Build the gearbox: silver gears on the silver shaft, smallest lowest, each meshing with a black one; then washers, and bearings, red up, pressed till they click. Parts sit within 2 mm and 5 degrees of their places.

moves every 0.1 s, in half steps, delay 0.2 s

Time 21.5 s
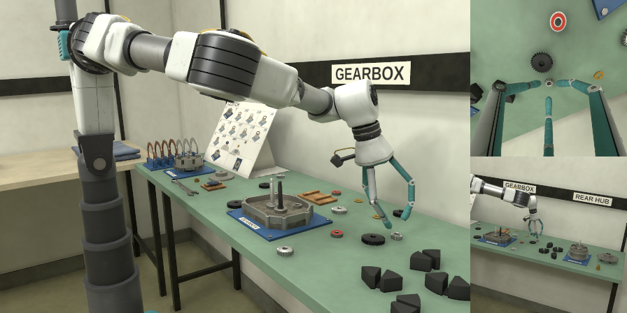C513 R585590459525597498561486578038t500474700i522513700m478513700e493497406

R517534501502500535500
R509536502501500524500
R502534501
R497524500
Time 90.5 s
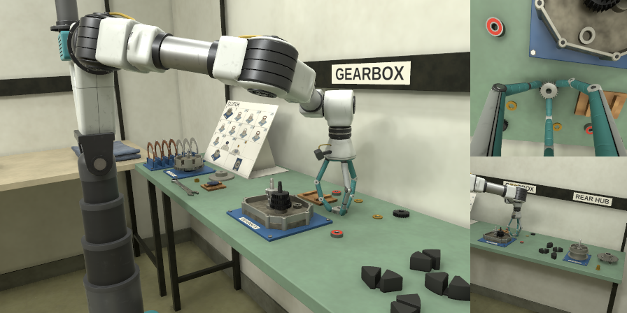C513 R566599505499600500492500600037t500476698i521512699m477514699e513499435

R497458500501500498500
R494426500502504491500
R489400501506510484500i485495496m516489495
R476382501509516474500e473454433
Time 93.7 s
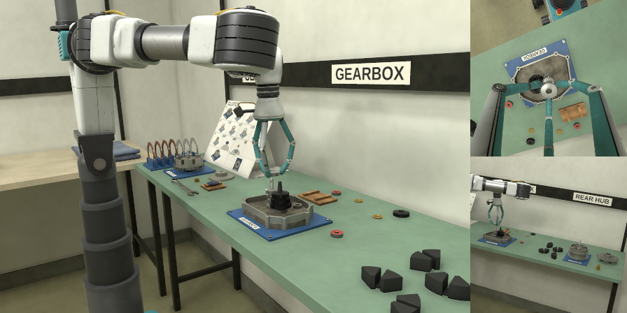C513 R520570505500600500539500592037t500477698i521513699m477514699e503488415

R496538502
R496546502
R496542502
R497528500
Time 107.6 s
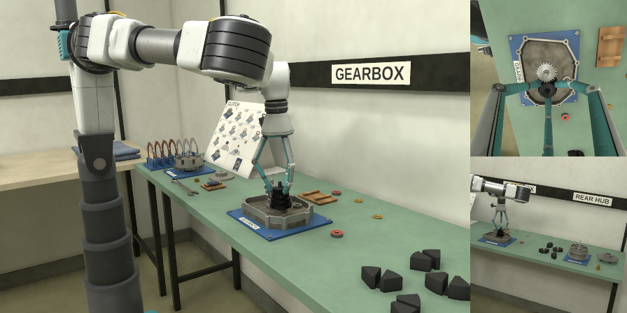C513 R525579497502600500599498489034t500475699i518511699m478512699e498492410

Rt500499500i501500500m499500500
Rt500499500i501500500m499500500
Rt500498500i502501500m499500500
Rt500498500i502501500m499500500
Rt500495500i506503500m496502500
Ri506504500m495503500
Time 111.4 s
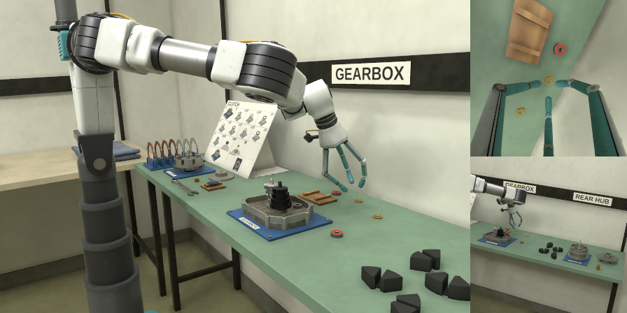C513 R582588524536593511588463528036t500475699i521512700m478512700e513501437

R525532513486500548500
R515538510489500535500
R505540507e507514579
R499530502
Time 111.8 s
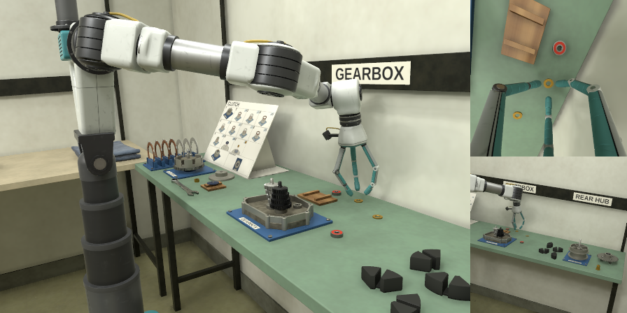C513 R586594525509600503595490530036t500475699i521512700m478512700e518501457

hold
R498504499500500500500
Rt500503500i497499500m503499500
Rt500505500i495498500m505498500
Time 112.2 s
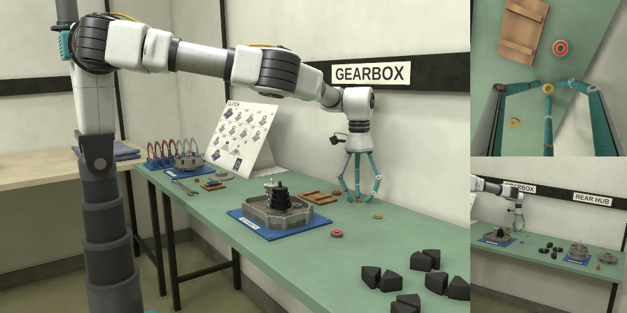C513 R587600526501600500595499530036t500475699i521512700m478512699e519502466

hold
Rt500505500i496498500m504498500
Rt500505500i496497500m504498500
Rt500505500i496497500m504498500
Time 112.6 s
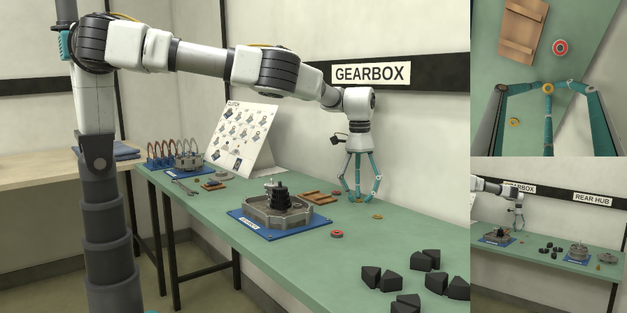C513 R587600526500600501595499530028t500479699i517510699m482510699e519502466

Rt500505500i496497500m504498500
Rt500505500i496498500m504498500
Rt500502499i496498499m503498499
Rt500505498i491495497m508495497
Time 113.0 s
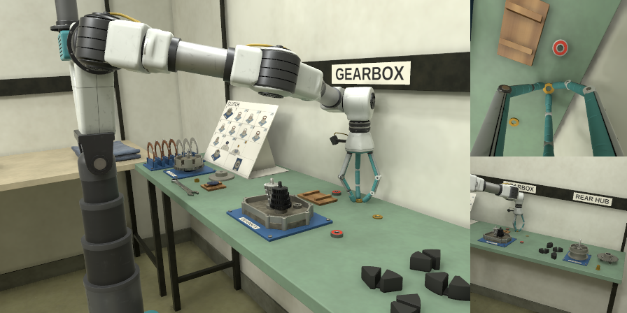C513 R587600526500600501595499530020t500484699i514508700m485509699e519502466

Rt500507497i490494496m510494496
hold
Rt500505499m508496498
hold
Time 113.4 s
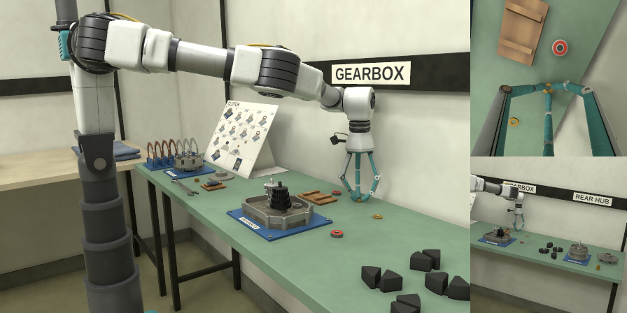C513 R587599526501600501595499530013t500488698i511506699m488507698e519502466

hold
R496494499
R496486499
R497476500
R497462500501500498500
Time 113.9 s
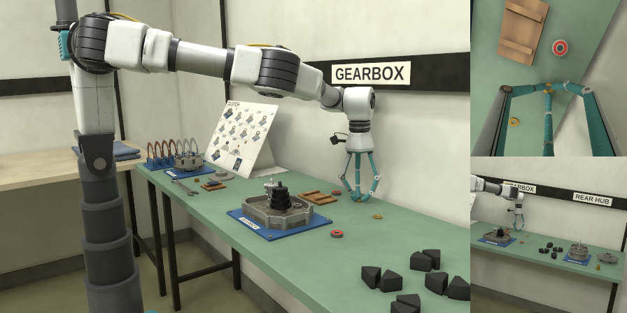C513 R587599526501600500595499530013t500488698i511506699m488507699e519502466

R493438499502498494500
R488414498504496485500
R475392492508492475500
R459380486510490467500e481452374
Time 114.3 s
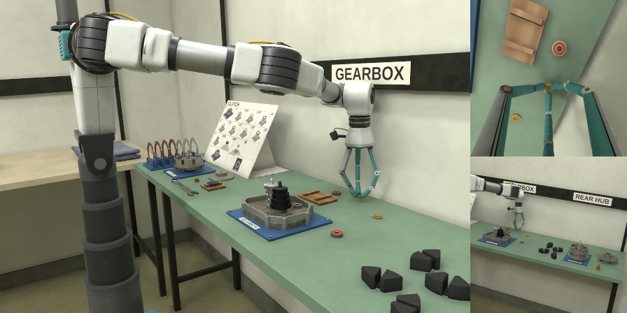C513 R587593526502600501595498531013t500488699i511506699m488507699e520498461

R436386480511486459500e468458358
R417396474512486458500e456466356
R392420469509484461500e449480365
R377436467507482467500e443490376
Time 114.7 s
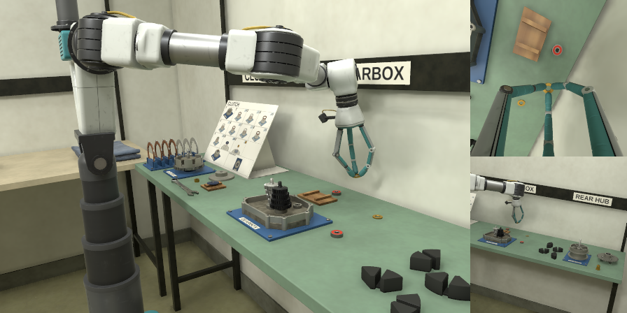C513 R583577524518598506592481535013t500488699i511506699m488507699e517492445

R365460465501482477500e446494397
R362476462496480489500e452492418
R363488463491482508500
R368492462486482522500
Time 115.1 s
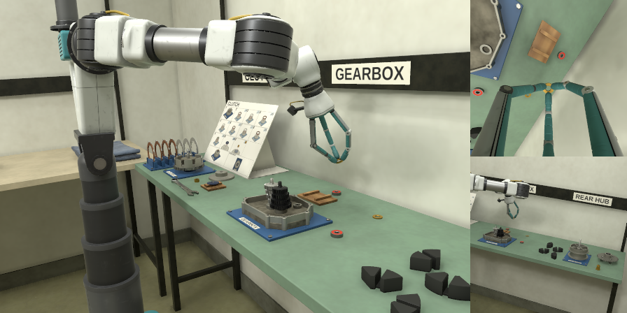C513 R567565519537592512582461542013t500488699i511506699m488507699e509490425

R375494462483484536500
R379496463481484541500
R381500465482484543500
R384506467484486541500
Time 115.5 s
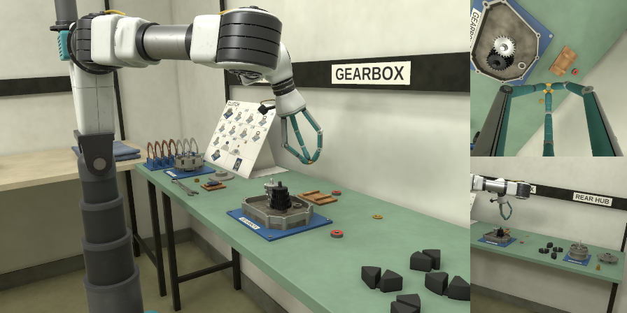C513 R545564513529595510580470552013t500488699i511506699m488507699e504488416

R405522473487490534500
R430532480491492524500e497500497
R462530489493496515500
R481518497
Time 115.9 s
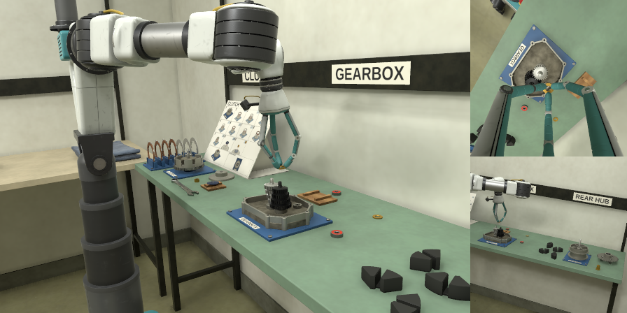C513 R525565507507600503580492560013t500488699i511506699m488507699e503486415

R493506499
hold
hold
R499502502
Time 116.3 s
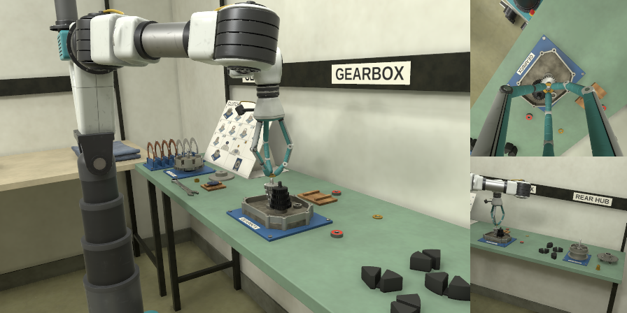C513 R520570505500600500579499561013t500488699i511506699m488507699e503487416

R497508503
R497516503501500498500
R497522503
R497524500
R499524502
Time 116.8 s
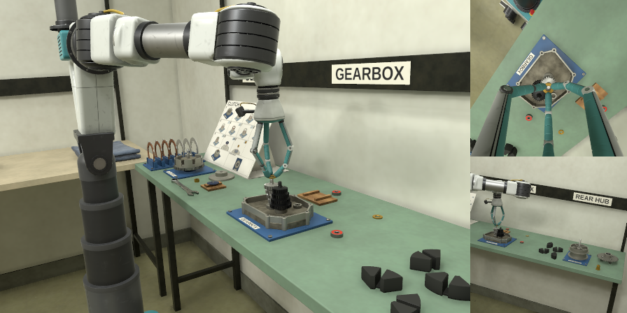C513 R520571505500600500579499561013t500488699i511506699m488507699e503487416

hold
R496508502
hold
R497500500
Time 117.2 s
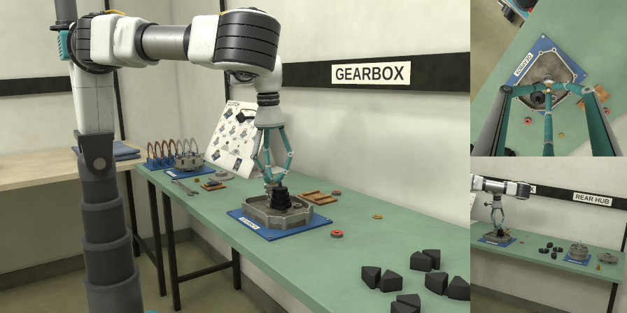C513 R520575505501600501579499561013t500488699i511506699m488507699e503489416

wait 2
Rt500504499i494496498m506497498
Rt500498500i500500499m501500499
Rt500491500i507504500m494504500
Rt500489501i509506501m492505501
Rt500489501i509505501m491506501
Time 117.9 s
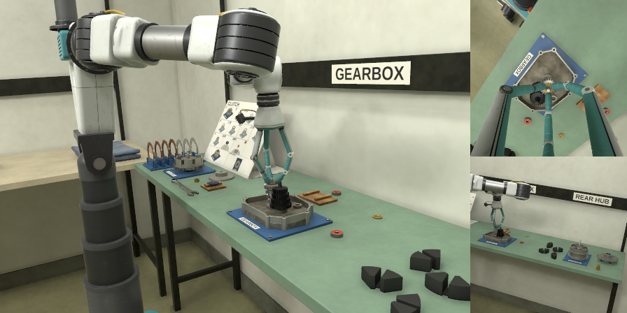C513 R520575505501600501579499561013t500487698i511506698m488507699e503489416

Rt500496501m496502501
hold
hold
hold
hold
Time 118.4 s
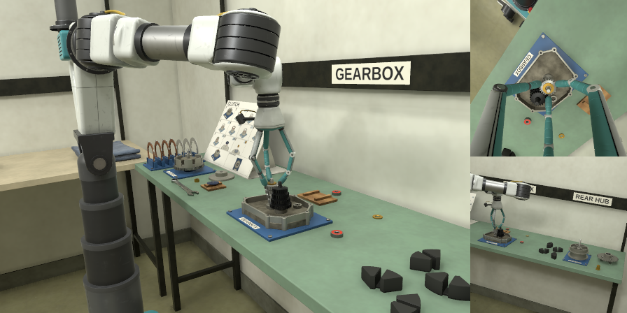C513 R520576505501600501579499561034t500476700i521512699m480512700e503489416

R502470501
R511446499501502496500t500499500i501501501m499501500
R543436492501502490500
R575446482503504484500i501501500
R607466475504506477500
R621482471505508473500
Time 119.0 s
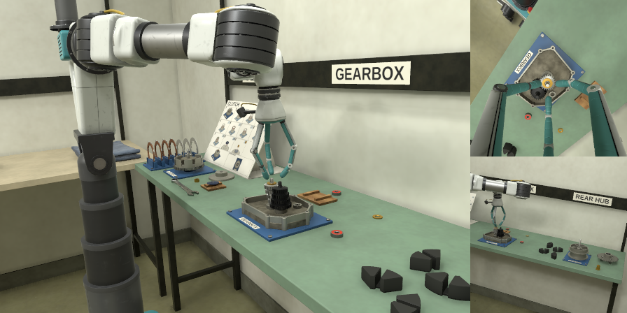C513 R522570505503600501579497561036t500475700i521512700m479512700e503487415

R624494471504508467500
R624498471506510465500e486502483
R624504471506510465500
R625510472507510467500
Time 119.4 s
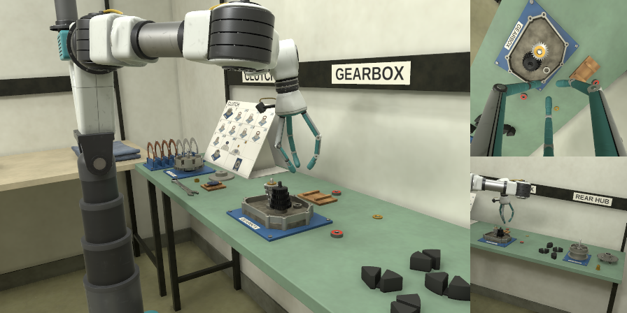C513 R542566501516599503580485558037t500475700i522513699m479512700e500486412

R623524473506508468500
R617538473505508473500
R604562475504508480500
R589580481503506487500
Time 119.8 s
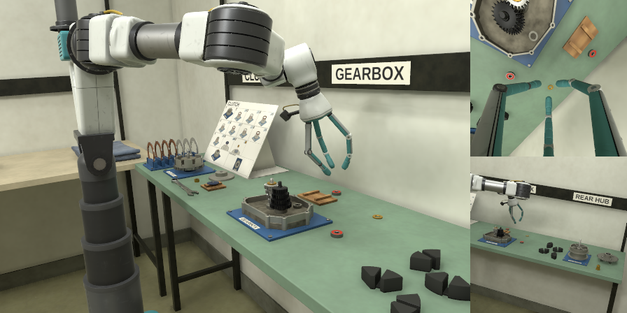C513 R564567496534594505579469553037t500475700i522513699m479513700e499488411

R560590488504504493500
R535586493503504497500e510526519
R513560498
hold
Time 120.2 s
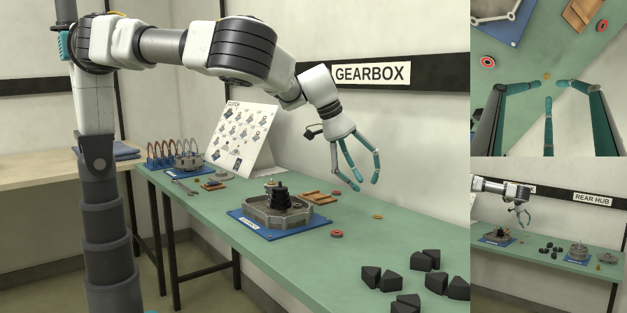C513 R580579492542591505578461549037t500475700i522513699m479513700e501493414

hold
hold
hold
R514508502498500514500
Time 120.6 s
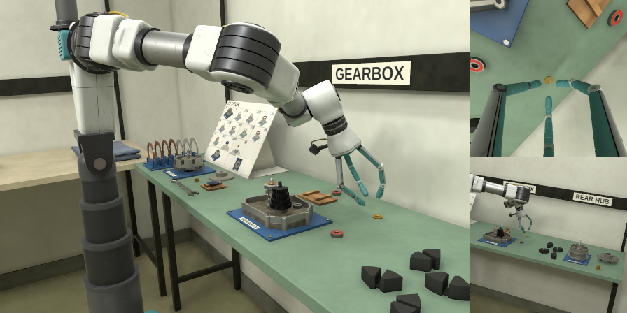C513 R582587492542591505579461548037t500475700i522513699m479513700e502494415

R531516503495500530500
R543522508494500545500
R542524509493500549500
R533526510493500552500
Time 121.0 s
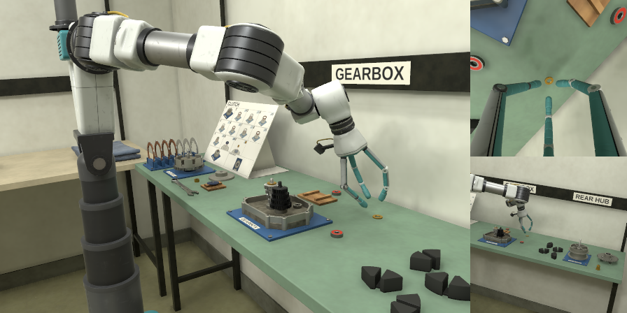C513 R585589492534594504582468548037t500475700i522513699m479513700e504494418

R528532508493498549500
R516538509496498536500
R508542506
R497532500499500507500
